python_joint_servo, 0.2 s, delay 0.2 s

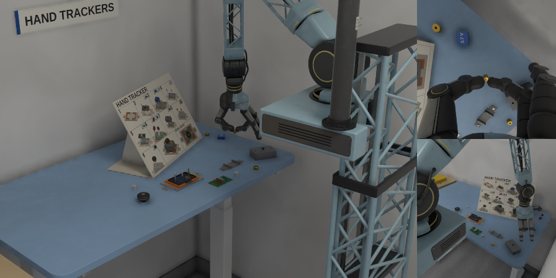R joints 6 49 -15 118 34 8 99, 600 -215 922, 7 -14 -99, -85 -52 1, 4, tips 0 -16 158, 30 97 176, 0 12 160, -30 96 176. Torso joints 692. Base. Camera -758 1565 1791, 60 -71 -38, -77 -64 0
arm.servo_j([0.099, 0.864, -0.267, 2.067, 0.602, 0.147, 1.735])
arm.gripper.move(0.004)
arm.move_thumb(0.000, -0.016, 0.158)
arm.move_index(0.030, 0.097, 0.176)
arm.move_middle(0.000, 0.012, 0.160)
arm.move_ring(-0.030, 0.096, 0.176)
torso.move(0.692)
base.move(0.000, 0.000, 0.000)

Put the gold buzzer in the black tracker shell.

arm.servo_j([0.132, 0.774, -0.018, 2.298, 0.633, -0.293, 1.753])
arm.gripper.move(0.000)
arm.move_thumb(0.000, -0.011, 0.156)
arm.move_index(0.030, 0.095, 0.177)
arm.move_middle(0.000, 0.004, 0.156)
arm.move_ring(-0.030, 0.094, 0.176)
